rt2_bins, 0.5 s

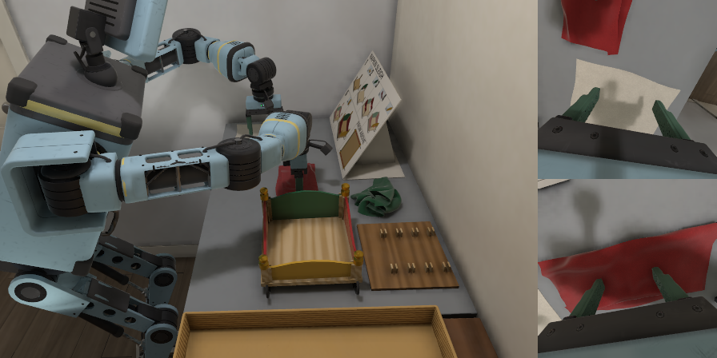R 592 23 781, -1 0 -100, -22 -98 1, 82. L 538 232 864, -1 0 -100, -98 21 0, 90. Base. Camera 351 -964 1527, 12 81 -58, 98 -20 -7

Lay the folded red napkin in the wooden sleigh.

0 128 128 120 128 128 128 66 128 128 128 128 128 128 46 128 128 128
